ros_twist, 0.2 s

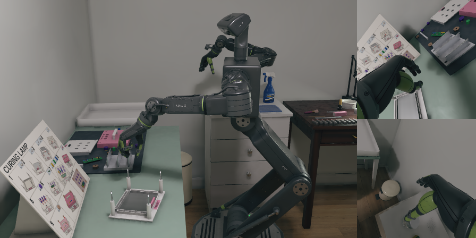R 220 -565 259, 2 -1 -100, 74 -67 2, 96, tips 15 -12 123, 21 106 124, 4 106 125, -13 107 122, -28 104 102. L 428 475 124, 0 0 -100, -100 -7 0, 21, tips 15 -29 124, 24 -65 126, 7 -65 125, -10 -40 66, -22 -39 60. Base. Camera 52 1650 661, 15 -94 -31, -99 -15 -2

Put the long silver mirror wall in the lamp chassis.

right_twist: {linear: {x: 0.000, y: 0.000, z: 0.000}, angular: {x: 0.00, y: 0.00, z: 0.00}}
right_gripper: {position: 0.096}
right_thumb: {thumb_x: 0.000, thumb_y: 0.000, thumb_z: 0.000}
right_index: {index_x: 0.000, index_y: 0.000, index_z: 0.000}
right_middle: {middle_x: 0.000, middle_y: 0.000, middle_z: 0.000}
right_ring: {ring_x: 0.000, ring_y: 0.000, ring_z: 0.000}
right_little: {little_x: 0.000, little_y: 0.000, little_z: 0.000}
left_twist: {linear: {x: 0.154, y: -0.222, z: -0.003}, angular: {x: 0.02, y: 0.01, z: 0.14}}
left_gripper: {position: 0.021}
left_thumb: {thumb_x: 0.000, thumb_y: 0.000, thumb_z: 0.000}
left_index: {index_x: 0.000, index_y: 0.000, index_z: 0.000}
left_middle: {middle_x: 0.000, middle_y: 0.000, middle_z: 0.000}
left_ring: {ring_x: 0.000, ring_y: 0.000, ring_z: 0.000}
left_little: {little_x: 0.000, little_y: 0.000, little_z: 0.000}
cmd_vel: {linear: {x: 0.000, y: 0.000}, angular: {z: 0.00}}
